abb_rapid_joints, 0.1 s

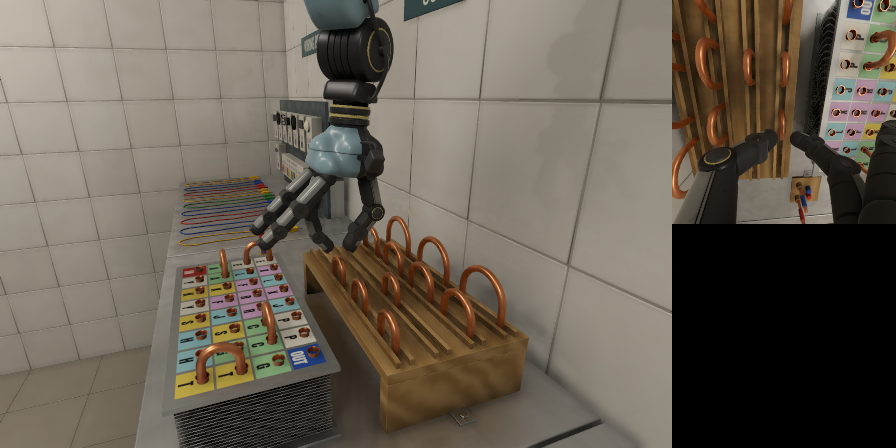R joints 27 74 26 91 -52 35 -149, 701 -90 162, -10 -1 -99, -99 0 10, 15, tips 0 -20 176, 30 123 159, 0 18 178, -30 125 157. Torso joints 932. Camera 512 -628 382, 31 89 -32, 94 -33 -2
MoveAbsJ [26.6,73.6,26.0,91.3,-52.4,35.0,-149.5], vmax, fine, tool0;
g_MoveTo 15.3;
Set_thumb [0.0,-20.4,176.2];
Set_index [30.3,122.7,158.9];
Set_middle [0.0,18.2,178.5];
Set_ring [-30.3,124.9,156.7];
Set_torso [932.2];

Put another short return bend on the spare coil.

MoveAbsJ [26.6,74.2,25.8,90.8,-52.4,34.8,-149.2], vmax, fine, tool0;
g_MoveTo 15.8;
Set_thumb [0.0,-20.5,176.2];
Set_index [30.3,124.8,156.8];
Set_middle [0.0,18.1,178.5];
Set_ring [-30.3,124.8,156.8];
